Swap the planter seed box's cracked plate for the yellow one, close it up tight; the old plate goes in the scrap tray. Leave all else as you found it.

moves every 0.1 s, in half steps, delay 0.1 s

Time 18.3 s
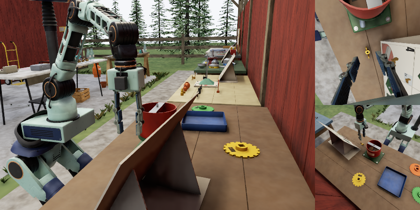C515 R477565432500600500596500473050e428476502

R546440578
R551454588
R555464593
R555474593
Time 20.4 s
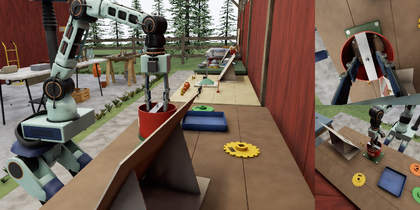C515 R498561470500600500596500473050e426472518

hold
R500500500500500500460
R500500500500500500460
R500500500500500500460
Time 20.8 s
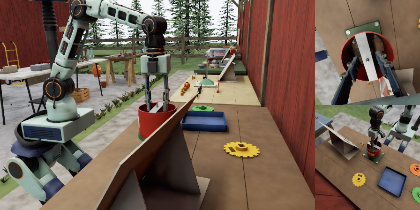C515 R498561470500600500596500473043e426472518

R500500500500500500462
hold
hold
hold
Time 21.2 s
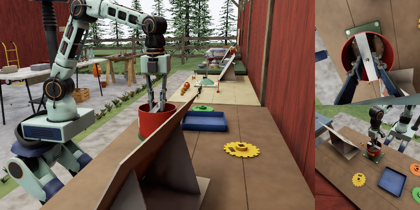C515 R498561470500600500596500473026e426472518

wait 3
R500476500
R500450500
R501420498500498500500
R502404501
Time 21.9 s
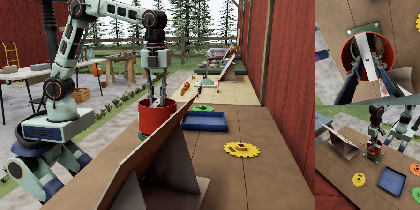C515 R498554470500600500596500473026e425471518

R507394508500494500500
R514392521498492499500
R526412545500492500500
R533438571500492500500
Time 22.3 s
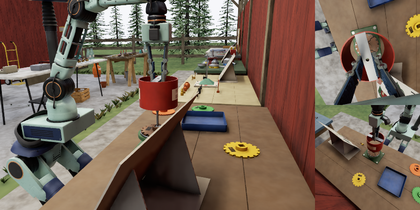C515 R500532473500600500597500477026e424471518

R533476591500492500500
R523506601501492498500
R512530603501490498500
R501544600500490500500
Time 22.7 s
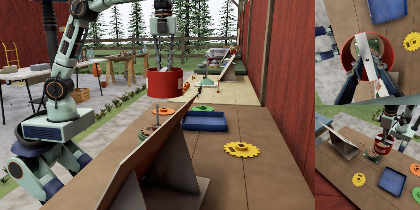C515 R505528490500600500598500483026e424471522

R492558595502492501500
R487566586502492501500
R481576571503492500500
R476586560501492498500
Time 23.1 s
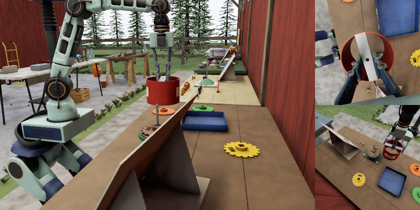C515 R504541510500600499599500489026e418468528

R479594544500490500500
R482600529502490501500e509502515
R489592514502492501500
R494572505
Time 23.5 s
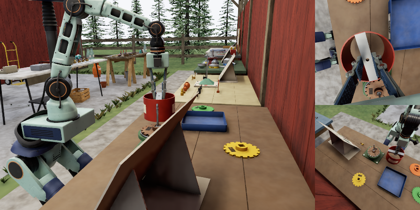C515 R499565521500600500600500497026e415467530

R498552503500498500500
R499534502
R500516500
hold
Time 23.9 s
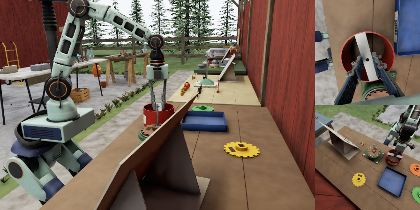C515 R499576522500600500600500499026e419468532

hold
R498502499499500502514
hold
hold
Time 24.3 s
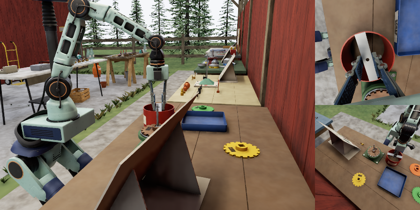C515 R499576521500600500600500499031e420468532

R500500500
R500488500
R500470500
R497458500502504497526
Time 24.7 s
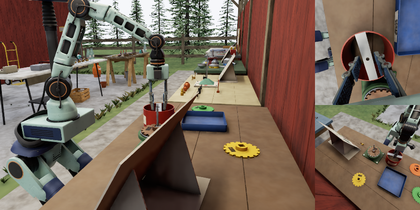C515 R499574521500600500600500499040e419468532

R496458499505510494500
R488466496509518492500
R476468492511526489500
R467472487514530485500
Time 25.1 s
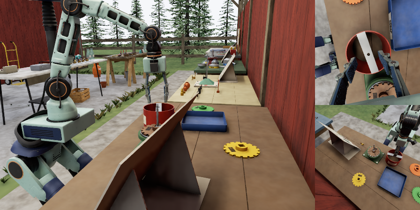C515 R498567521504600503600496491063e413466530

R461478482514532485500
R458486475514532485500
R460492474514532485500
R460496469514532485500
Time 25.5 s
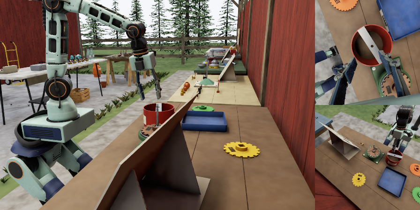C515 R489562516519598512593487465066e397463525

R466498466513532487500
R469500461513532487500
R472502458514532485500
R476504456512530484500
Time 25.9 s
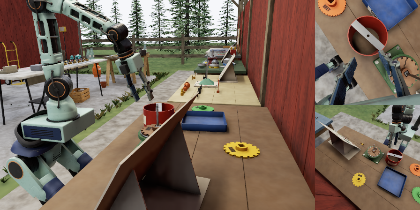C515 R481561509532593516579482442066e382462522

R481506455511530486500
R486506453513532487500
R490508451513532487500
R495508451511530486500
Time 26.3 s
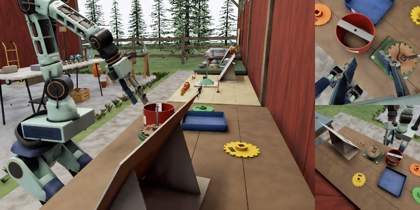C515 R478563499546587515561481423066e374463521

R501508450512530484500
R506508449514532485500
R510508452513532487500
R516508454511532486500e510500487
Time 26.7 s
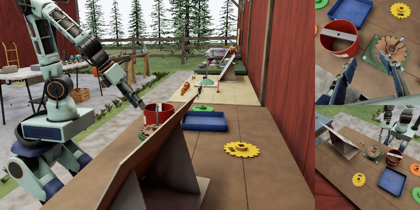C515 R478564488558580512539485409066e373463520

R518506453512532484500
R523506454514532485500
R526506457511532486500
R528506461511530486500
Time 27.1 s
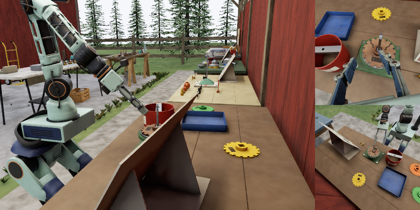C515 R483566478569573504515491402066e377463517

R530506465511530486500
R528504471510524487500
R520502480507518491500
R511498489504510495500
